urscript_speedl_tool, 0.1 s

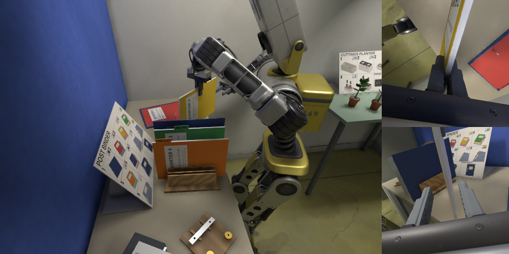R 158 546 1091, -63 0 -78, -78 0 63, 40. L 31 470 938, 0 100 0, -78 0 63, 7. Base. Camera 1540, -1 59 81, 100 2 0

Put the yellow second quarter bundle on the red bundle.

speedl(in_tool([-0.001, 0.004, 0.063, 0.00, 0.00, 0.00]), a=5) # right
rq_move(194) # right
speedl(in_tool([0.000, 0.000, 0.000, 0.00, 0.00, 0.00]), a=5) # left
rq_move(255) # left
set_base([0.000, 0.000, 0.00])
